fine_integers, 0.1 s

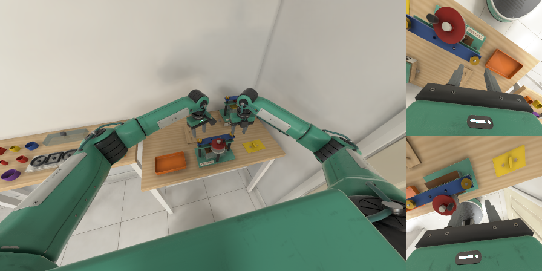R 576 -325 1045, -1 0 -100, -14 -99 0, 50. L 620 -117 1046, 2 0 -100, -35 94 -1, 50. Base. Camera 133 -21 1586, 64 -16 -75, -24 -97 0
57554,-32470,104481,31312,-2247,-107,5026,61953,-11659,104604,-5519,30763,-55,5010,0,0,0

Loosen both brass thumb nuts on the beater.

58953,-32376,104551,30278,-8314,2,5026,61946,-11671,104599,-5520,30765,-52,5010,4,0,3
